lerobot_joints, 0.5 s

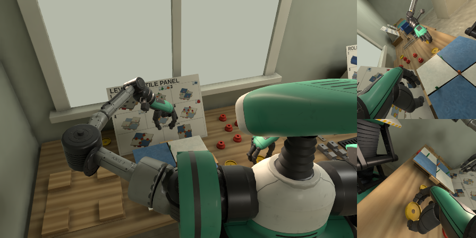R joints 102 54 -112 105 -55 54 109, 421 -123 34, 0 0 -100, -24 97 0, 47, tips 15 13 125, 24 75 126, 6 76 125, -10 40 66, -22 39 60. L joints 108 66 -101 90 126 -68 -60, 512 267 156, 1 1 -100, -22 97 0, 30, tips 15 -25 124, 24 -69 125, 6 -69 125, -10 -40 66, -21 -39 59. Torso joints 249. Base. Camera -300 258 798, 80 -5 -60, -6 -100 0
{"right_j1.pos": 101.8, "right_j2.pos": 54.0, "right_j3.pos": -112.3, "right_j4.pos": 104.6, "right_j5.pos": -54.9, "right_j6.pos": 53.6, "right_j7.pos": 108.5, "right_grip.pos": 49, "right_thumb_x.pos": 14.6, "right_thumb_y.pos": 13.4, "right_thumb_z.pos": 124.6, "right_index_x.pos": 24.0, "right_index_y.pos": 75.1, "right_index_z.pos": 125.5, "right_middle_x.pos": 6.4, "right_middle_y.pos": 75.9, "right_middle_z.pos": 125.4, "right_ring_x.pos": -10.1, "right_ring_y.pos": 40.2, "right_ring_z.pos": 65.8, "right_little_x.pos": -21.7, "right_little_y.pos": 38.8, "right_little_z.pos": 59.5, "left_j1.pos": 108.5, "left_j2.pos": 65.8, "left_j3.pos": -101.1, "left_j4.pos": 89.8, "left_j5.pos": 125.7, "left_j6.pos": -68.4, "left_j7.pos": -59.8, "left_grip.pos": 31, "left_thumb_x.pos": 15.2, "left_thumb_y.pos": -24.5, "left_thumb_z.pos": 124.0, "left_index_x.pos": 23.6, "left_index_y.pos": -69.4, "left_index_z.pos": 125.5, "left_middle_x.pos": 6.1, "left_middle_y.pos": -69.4, "left_middle_z.pos": 125.5, "left_ring_x.pos": -9.9, "left_ring_y.pos": -40.4, "left_ring_z.pos": 65.8, "left_little_x.pos": -21.0, "left_little_y.pos": -38.7, "left_little_z.pos": 59.3, "t1.pos": 249.5, "forward.pos": 0.0, "left.pos": 0.0, "turn_left.pos": 0.0}

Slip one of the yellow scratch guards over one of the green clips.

{"right_j1.pos": 110.7, "right_j2.pos": 45.9, "right_j3.pos": -108.8, "right_j4.pos": 106.6, "right_j5.pos": -51.7, "right_j6.pos": 55.5, "right_j7.pos": 121.5, "right_grip.pos": 32, "right_thumb_x.pos": 15.4, "right_thumb_y.pos": 22.9, "right_thumb_z.pos": 123.6, "right_index_x.pos": 23.0, "right_index_y.pos": 71.5, "right_index_z.pos": 124.5, "right_middle_x.pos": 6.5, "right_middle_y.pos": 71.5, "right_middle_z.pos": 124.2, "right_ring_x.pos": -10.1, "right_ring_y.pos": 40.2, "right_ring_z.pos": 62.8, "right_little_x.pos": -20.7, "right_little_y.pos": 39.8, "right_little_z.pos": 56.5, "left_j1.pos": 108.4, "left_j2.pos": 65.7, "left_j3.pos": -101.2, "left_j4.pos": 89.7, "left_j5.pos": 125.7, "left_j6.pos": -68.4, "left_j7.pos": -59.9, "left_grip.pos": 31, "left_thumb_x.pos": 14.5, "left_thumb_y.pos": -25.3, "left_thumb_z.pos": 124.1, "left_index_x.pos": 23.6, "left_index_y.pos": -69.3, "left_index_z.pos": 125.4, "left_middle_x.pos": 6.2, "left_middle_y.pos": -69.3, "left_middle_z.pos": 125.5, "left_ring_x.pos": -9.9, "left_ring_y.pos": -40.3, "left_ring_z.pos": 65.5, "left_little_x.pos": -21.6, "left_little_y.pos": -38.7, "left_little_z.pos": 58.7, "t1.pos": 250.1, "forward.pos": 0.0, "left.pos": 0.1, "turn_left.pos": 0.0}
